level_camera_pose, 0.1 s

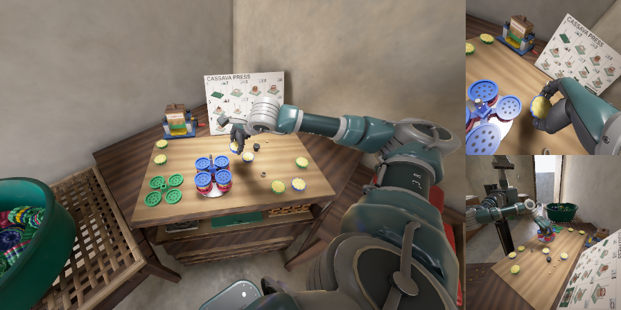R 14 407 436, -14 99 -3, -23 0 97, 47, tips 14 15 124, 24 78 125, 6 78 125, -10 42 56, -22 41 51. Base. Head -28 46. Camera 554, 0 72 69, 100 0 0
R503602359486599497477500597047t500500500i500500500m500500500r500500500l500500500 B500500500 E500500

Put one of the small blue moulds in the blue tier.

R489599360486599497477500597033t501515498i499492499m500493498
